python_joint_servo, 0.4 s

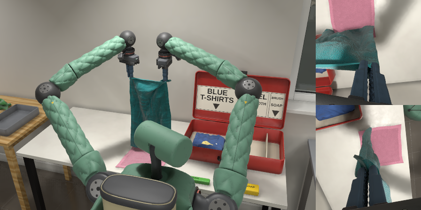R joints 128 8 -88 75 124 -105 -18, 689 162 520, 1 0 -100, -100 0 -1, 4. L joints 144 50 -112 90 123 -110 19, 690 369 519, 1 -1 -100, 35 94 0, 5. Torso joints 458. Base. Camera -824 -317 1146, 85 29 -44, 32 -95 -3
right.servo_j([2.227, 0.148, -1.535, 1.303, 2.167, -1.837, -0.319])
right.gripper.move(0.004)
left.servo_j([2.515, 0.875, -1.959, 1.579, 2.150, -1.912, 0.338])
left.gripper.move(0.005)
torso.move(0.458)
base.move(0.000, 0.000, 0.000)

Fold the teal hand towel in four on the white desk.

right.servo_j([2.243, 0.172, -1.509, 1.390, 2.232, -1.838, -0.243])
right.gripper.move(0.000)
left.servo_j([2.585, 0.912, -1.991, 1.661, 2.210, -1.940, 0.385])
left.gripper.move(0.006)
